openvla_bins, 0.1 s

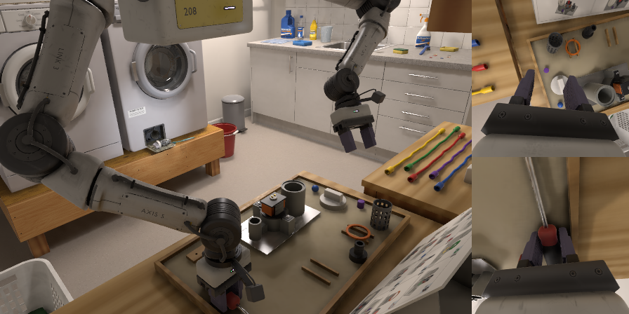R -19 276 680, 4 90 43, -72 32 -61, 31. L 331 -32 912, 24 96 -17, -94 18 -29, 52. Base. Camera 570, -4 -90 -43

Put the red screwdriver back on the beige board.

128 128 128 128 128 128 113 128 128 128 128 128 128 142 128 128 128
